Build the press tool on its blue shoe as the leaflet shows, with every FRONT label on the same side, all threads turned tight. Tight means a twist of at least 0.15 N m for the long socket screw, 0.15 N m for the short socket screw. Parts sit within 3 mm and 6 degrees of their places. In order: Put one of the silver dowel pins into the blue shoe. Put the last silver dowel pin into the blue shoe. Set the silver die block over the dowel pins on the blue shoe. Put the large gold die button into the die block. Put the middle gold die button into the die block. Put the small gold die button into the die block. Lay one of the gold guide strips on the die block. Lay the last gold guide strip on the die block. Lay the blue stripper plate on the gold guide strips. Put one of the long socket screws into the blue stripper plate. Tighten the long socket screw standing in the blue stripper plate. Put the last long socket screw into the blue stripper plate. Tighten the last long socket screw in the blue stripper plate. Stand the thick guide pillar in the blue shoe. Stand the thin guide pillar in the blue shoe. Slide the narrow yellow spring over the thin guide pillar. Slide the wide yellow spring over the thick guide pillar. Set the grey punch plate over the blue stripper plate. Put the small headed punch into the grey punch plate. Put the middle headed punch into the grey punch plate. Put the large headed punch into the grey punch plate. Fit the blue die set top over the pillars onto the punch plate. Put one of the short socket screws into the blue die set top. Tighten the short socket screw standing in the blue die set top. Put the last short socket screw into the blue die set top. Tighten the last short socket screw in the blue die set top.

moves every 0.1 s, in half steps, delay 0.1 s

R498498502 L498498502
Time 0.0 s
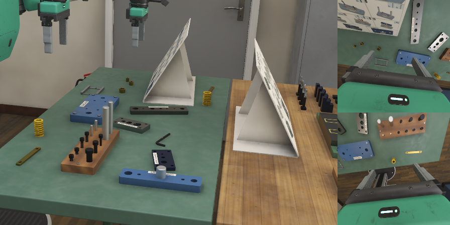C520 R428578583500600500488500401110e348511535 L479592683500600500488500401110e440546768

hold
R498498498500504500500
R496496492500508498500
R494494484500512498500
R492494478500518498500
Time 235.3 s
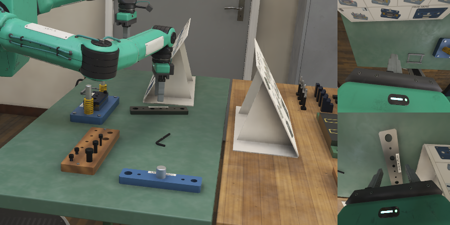C520 R501637655499600499486501599065e458582573 L464604736500600500473500404000e413557815

R498512498 L498498498
hold
hold
hold
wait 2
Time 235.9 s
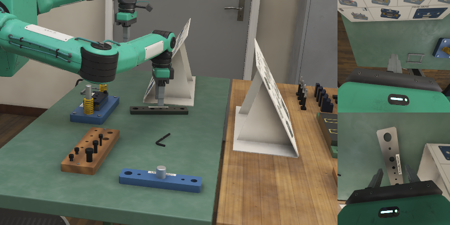C520 R501638654500600500486500599065e458583572 L464604736500600500473500404000e413557815

hold
R498500496
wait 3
R498510498
R498522496
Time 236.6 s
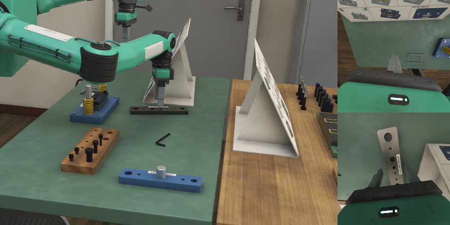C520 R501639654500600500486500599065e458583572 L464604736500600500473500404000e413557815

R498530496
R498528496
R498524498
R498520498
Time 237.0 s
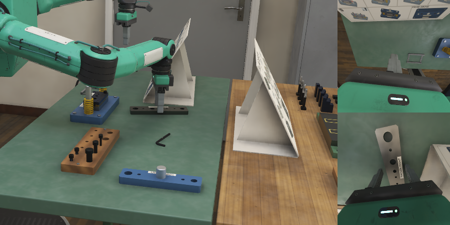C520 R501646654499600500486500599065e457586572 L464604736500600500473500404000e413557815

R498512500
hold
hold
R498496498500500498460
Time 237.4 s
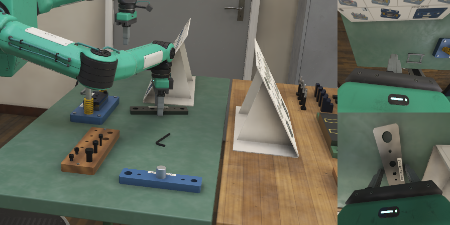C520 R501647654499600500486500599065e457587572 L464604736500600500473500404000e413557815

R498498498500500498460
R498498498500500500460
R498498498500500500490
R498498498500500500490
R498498498500500500490
hold
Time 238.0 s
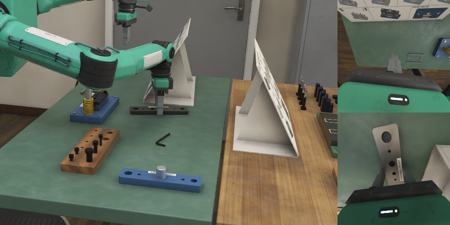C520 R501647654500600500486500599050e457587572 L464604736500600500473500404000e413557815

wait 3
R498480498
R494460496500498500500
R482432488500488500500
R466414480500478500500
R454424472500470498500
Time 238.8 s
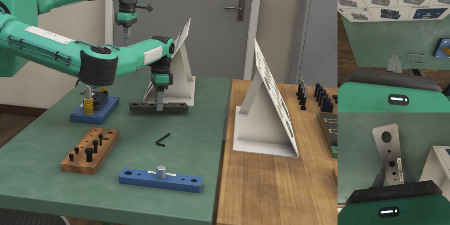C520 R499639652499600500480500598050e457582568 L464604736500600500473500404000e413557815

R446444465500464500500
R444458463500462500500
R446458463500462500500
R444458465500462500500
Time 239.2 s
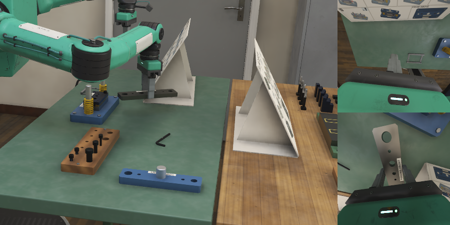C520 R488629645500600500456500590050e453578559 L464604736500600500473500404000e413557815

R444456465500462500500
R442456465500462500500
R444458465502462500500
R442458467502462502500
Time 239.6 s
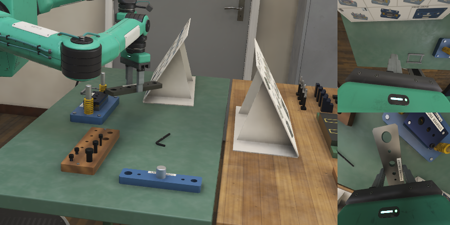C520 R477621638500600500433500574050e447575549 L464604736500600500473500404000e413557815

R442458473500462500500
R442456485500462500500
R440458499500462500500e496478492 Le504500498
R438458517500462500500e506478506 Le504502498
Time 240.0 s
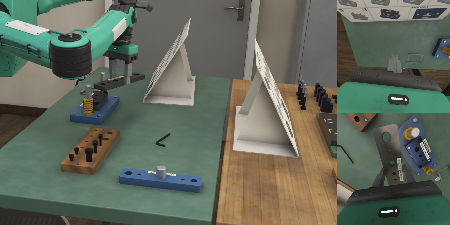C520 R465614634500600501415499552050e444571544 L464604736500600500473500404000e413557815

R436458531500462500500e518478522
R436458545500462500500e530478540
R437464553500462500500e535484550
R449492547500472500500e530498546
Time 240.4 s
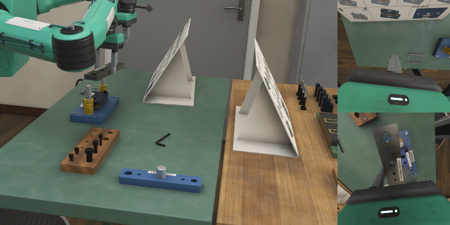C520 R452607641500600500404499527050e449567551 L464604736500600500473500404000e414558815

R466522534500482500500e520512530
R482534516
R494526504
R498510498
